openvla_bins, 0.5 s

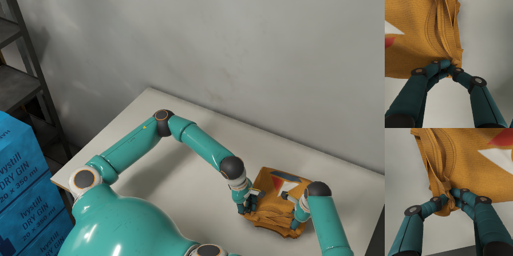R 339 299 1448, -7 48 87, 47 -76 45, 2, tips 0 -9 142, 12 9 144, -12 12 145. L 193 271 1488, 31 65 70, -48 74 -47, 0, tips 0 4 145, 12 -6 147, -12 -9 147. Camera 1327, -5 -72 -70

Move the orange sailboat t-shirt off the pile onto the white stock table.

128 125 125 132 130 126 0 128 128 128 128 128 128 128 128 128 128 124 125 132 128 125 0 128 128 128 128 128 128 128 128 128
